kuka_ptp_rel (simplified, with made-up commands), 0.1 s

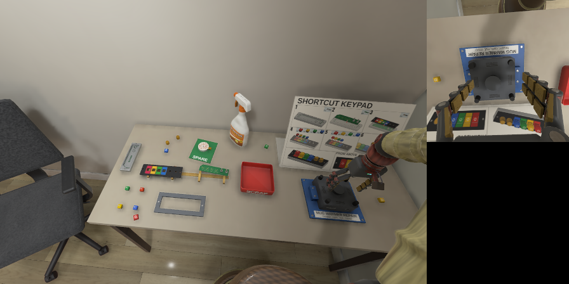R joints 26 9 31 93 0 47 -32, 522 -239 152, 0 0 -100, -11 99 0, 108. Torso joints 249. Base. Camera 53 205 878, 62 14 -77, 22 -98 0

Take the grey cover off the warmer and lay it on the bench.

PTP_REL {A1 0.14, A2 0.88, A3 -0.21, A4 -1.01, A5 0.46, A6 -0.05, A7 -0.71}
GRIP(67.9)
